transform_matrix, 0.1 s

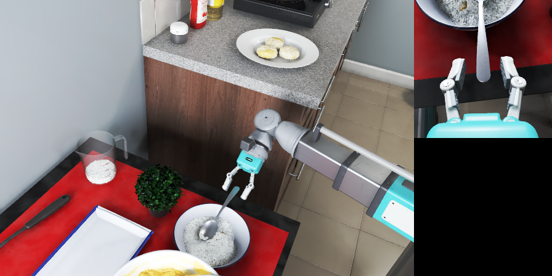R 24 -633 58, 84 -7 -54, -9 -100 0, 40. Camera 639 -465 766, -70 -29 -65, -44 90 7
matrix: 0.534 -0.086 0.841 0.024 -0.043 -0.996 -0.074 -0.633 0.844 0.003 -0.536 0.058; gripper: 0.040

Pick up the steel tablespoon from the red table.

matrix: 0.534 -0.086 0.841 0.024 -0.043 -0.996 -0.074 -0.633 0.844 0.003 -0.536 0.057; gripper: 0.000
